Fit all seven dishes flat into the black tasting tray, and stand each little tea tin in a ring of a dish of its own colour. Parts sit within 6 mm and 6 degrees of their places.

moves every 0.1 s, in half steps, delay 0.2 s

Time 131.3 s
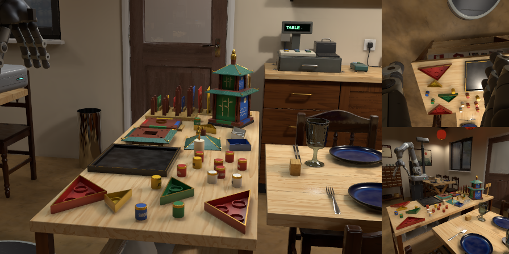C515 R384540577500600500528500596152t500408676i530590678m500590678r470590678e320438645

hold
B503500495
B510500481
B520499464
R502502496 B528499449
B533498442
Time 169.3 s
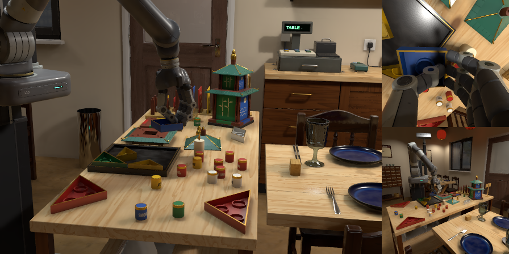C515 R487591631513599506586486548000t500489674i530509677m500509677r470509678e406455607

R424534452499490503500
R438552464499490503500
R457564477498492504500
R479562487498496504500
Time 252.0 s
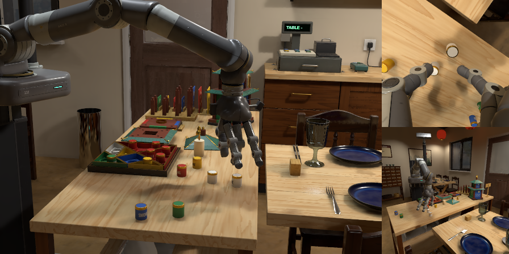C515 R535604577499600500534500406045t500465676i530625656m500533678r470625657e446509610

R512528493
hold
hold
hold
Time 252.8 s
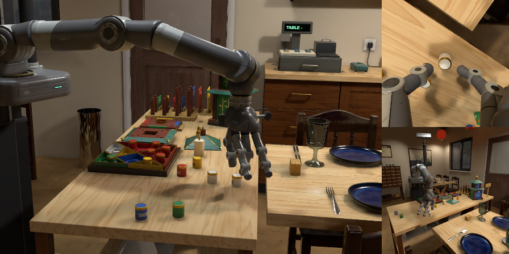C515 R538612575500600500534500406040t500467676i530625656m500530678r470625657e448522609

R500518500t500505500m500495500
R500510500t500505500m500495500
Rt500505500m500495500
Rt500504500m500495500
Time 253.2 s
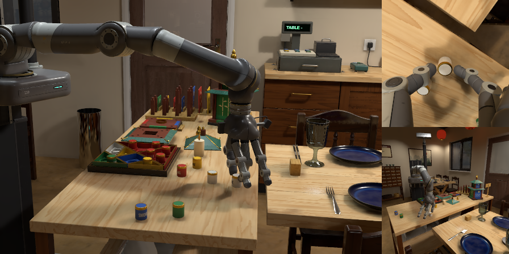C515 R539616575500600500534500406029t500472676i530625656m500525678r470625657e448524608

Rt500502499i500499501m500496498
R500496500t500506498i500494505m500489496r500495505
R500474500t500510496i500493506m500483493r500493506
R498450501t500511496i500493506m500483494r500493506
R484440509t500511496i500492506m500483494r500492506
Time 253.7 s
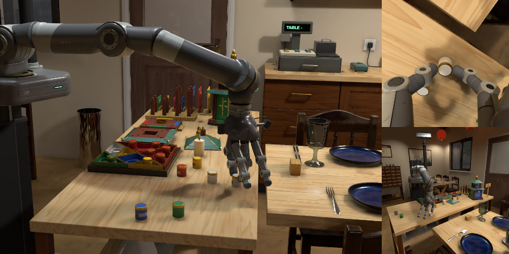C515 R539615575500600500534500406025t500474676i530622659m500523678r470623659e448523608

R472444519i500492506r500492506
R460456527i500492506r500492506
R448480534i500492505r500492505
R441496538i500492505r500492505
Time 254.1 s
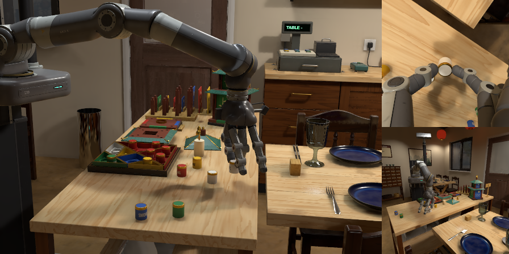C515 R535603578500600500534500406024t500475675i530613666m500522677r470613666e445502611

R431500544i500492505r500493504
R422498552i500492504r500493504e459416517
R415498556e457420518
R412498555i500496502r500495503e458428524
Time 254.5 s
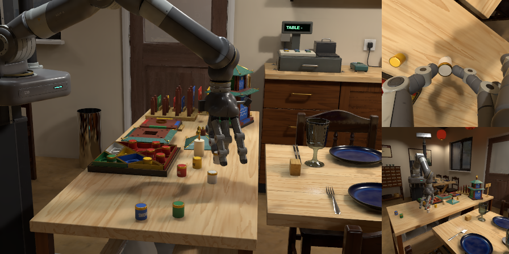C515 R521602587501600500534499406024t500475675i530604672m500522677r470604672e437482616

R413500557i500495502r500496502e459436528
R413500557
R413500557
R413498557
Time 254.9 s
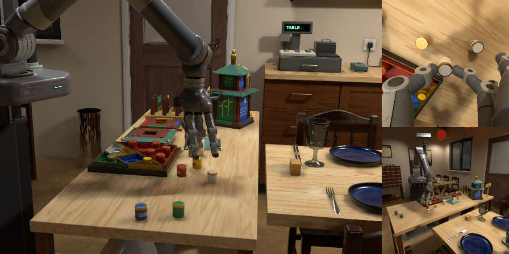C515 R502602600501600499534499406024t500475675i530597675m500522677r470599675e427467622

R413498557r500499500
R414500559
R415500556
R415498556r500498501
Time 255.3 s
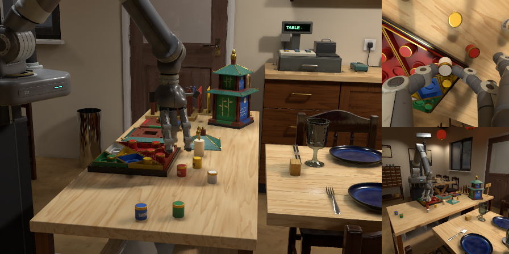C515 R482601614501600499534499406024t500475675i530595676m500522677r470597676e417456629

R415498556
R415498556
R415500556
R415500556
